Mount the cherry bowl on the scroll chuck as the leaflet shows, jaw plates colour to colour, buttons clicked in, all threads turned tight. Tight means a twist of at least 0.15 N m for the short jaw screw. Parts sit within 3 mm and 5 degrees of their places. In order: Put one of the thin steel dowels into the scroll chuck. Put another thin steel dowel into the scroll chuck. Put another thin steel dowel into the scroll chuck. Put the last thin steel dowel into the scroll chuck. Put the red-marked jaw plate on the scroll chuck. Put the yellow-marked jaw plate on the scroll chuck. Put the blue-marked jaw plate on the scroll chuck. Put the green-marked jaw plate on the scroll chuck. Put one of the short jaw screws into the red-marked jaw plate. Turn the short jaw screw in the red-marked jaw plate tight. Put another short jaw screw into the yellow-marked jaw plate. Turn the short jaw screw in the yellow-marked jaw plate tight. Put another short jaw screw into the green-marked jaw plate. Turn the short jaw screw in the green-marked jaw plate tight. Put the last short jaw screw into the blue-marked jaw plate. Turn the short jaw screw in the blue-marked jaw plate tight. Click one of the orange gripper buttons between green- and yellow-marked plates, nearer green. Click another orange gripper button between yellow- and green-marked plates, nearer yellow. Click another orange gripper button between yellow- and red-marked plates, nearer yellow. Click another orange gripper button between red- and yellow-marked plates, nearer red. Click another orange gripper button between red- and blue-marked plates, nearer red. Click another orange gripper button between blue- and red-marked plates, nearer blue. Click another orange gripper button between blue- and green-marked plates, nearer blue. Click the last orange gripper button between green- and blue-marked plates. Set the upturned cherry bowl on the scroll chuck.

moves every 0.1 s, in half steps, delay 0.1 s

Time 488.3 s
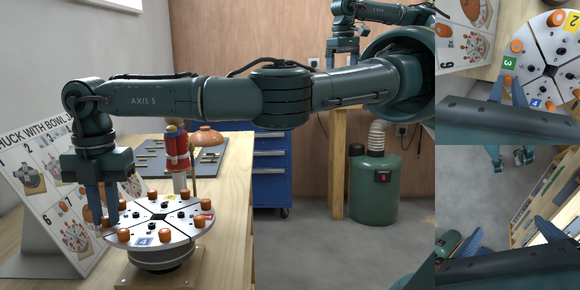C515 R597533550500600501420500439110e669491569 L447573400500600500599500486019e521520384

L500496497499500502511
hold
hold
hold
hold
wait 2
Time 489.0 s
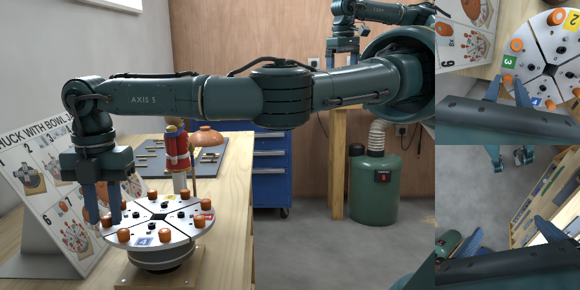C515 R598533550500600501420500439110e669491569 L447572400499600500599501486030e521520384

hold
L500502503
hold
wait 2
L500484500
L504468501500500500534
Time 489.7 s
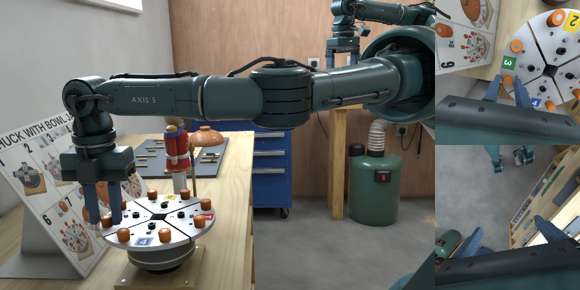C515 R598533550500600501420500439110e669491569 L447571400499600500599501486030e521520384

L521466506500502500500
L538476513500506500500
L566488523500512500500e538496451
Re499504502 L590496532500516500500e551500441
L605498536501518498500
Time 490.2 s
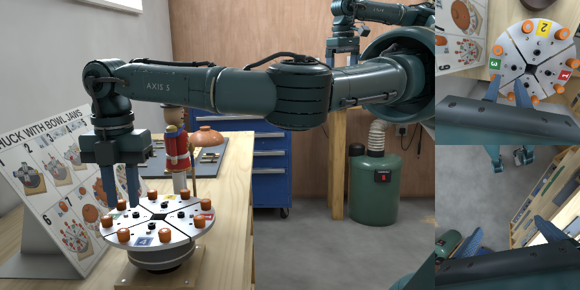C515 R598533550500600501420500439110e669491569 L460566405499600499598501479037e528519374

L608498539501518498500
L610500539500518497500
L609500540500518497500
L609498540501518498500e544502469
L609498540501518498500e541506472
